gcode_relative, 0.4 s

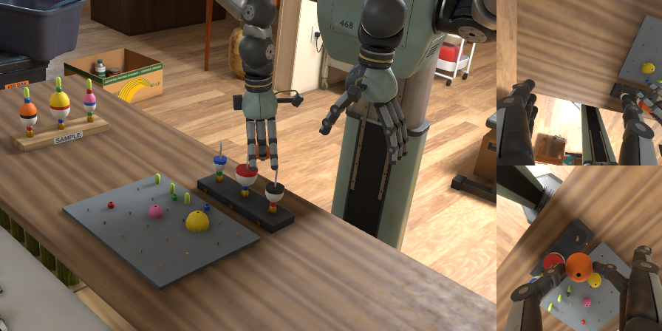R 425 -84 195, -7 11 -99, 81 59 1, 38, tips 0 -29 145, 23 89 140, 0 27 146, -23 94 137. L 527 190 346, 0 0 -100, 0 -100 0, 126, tips 0 76 145, 23 -74 147, 0 -74 147, -23 -74 147. Base. Camera 1559 603 844, -75 -47 -46, -57 82 8

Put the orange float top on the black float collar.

T1 G91 G1 X-5.2 Y4.7 Z-0.8 A0.1 B0.1 C0.0 S23.4
